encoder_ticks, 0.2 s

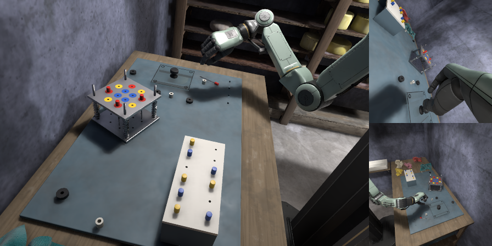R joints 49 15 104 56 -92 -84, 561 -269 1032, 50 -8 -86, 65 69 31, 9, tips 20 37 149, 21 76 150, 8 53 89, -14 49 80. Torso joints 732. Base. Camera 547 664 1493, 5 -75 -66, -98 -17 12
2611,2221,3237,2686,1001,1091,9,20,37,149,21,76,150,8,53,89,-14,49,80,732,0,0,2048

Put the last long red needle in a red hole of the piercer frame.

2661,2201,3234,2720,996,950,8,20,37,149,20,77,150,8,53,89,-14,49,80,732,0,0,2048
